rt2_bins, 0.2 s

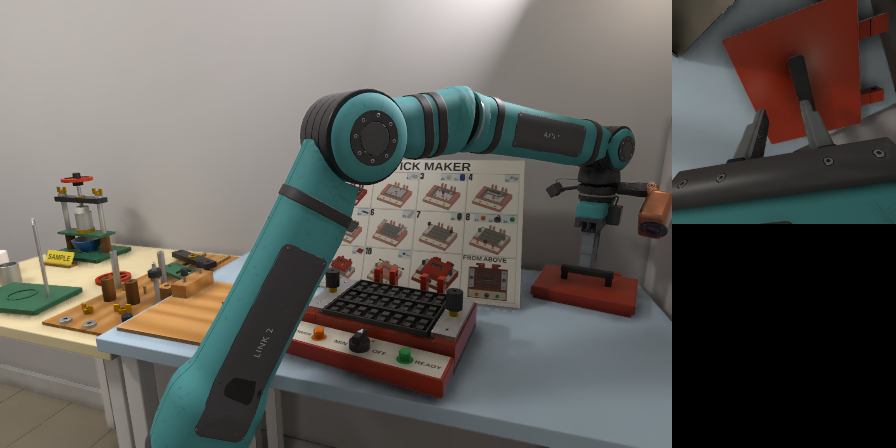R 536 -702 82, 0 0 -100, 84 -54 0, 39. Camera -349 -310 368, 96 14 -24, 14 -99 -2

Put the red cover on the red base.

0 135 125 122 127 128 135 164
